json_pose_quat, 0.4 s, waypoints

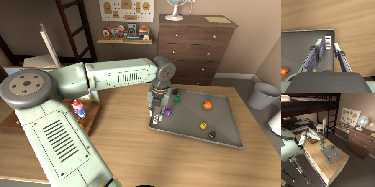R 647 -31 861, 0 1 -100, 22 98 1, 32. Base. Head 5 42. Camera 239 7 1351, 74 6 -67, 9 -100 0
{"arm": {"position": [0.647, -0.031, 0.861], "rotation": [0.002, 0.109, 0.994, 0.003], "gripper": 0.032}, "base": [0.000, 0.000, 0.000], "head": [0.086, 0.733]}

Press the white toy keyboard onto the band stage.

{"arm": {"position": [0.648, -0.031, 0.849], "rotation": [0.002, 0.111, 0.994, 0.002]}, "head": [0.087, 0.733]}
